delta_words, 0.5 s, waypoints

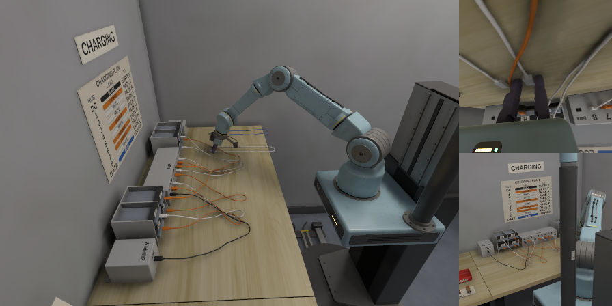R -94 693 1112, -38 93 1, -1 1 -100, 23. Base. Camera 707, -1 54 84, 100 2 0

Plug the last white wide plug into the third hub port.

R down 1 away 1 tipaway 0 close 23 B500499500
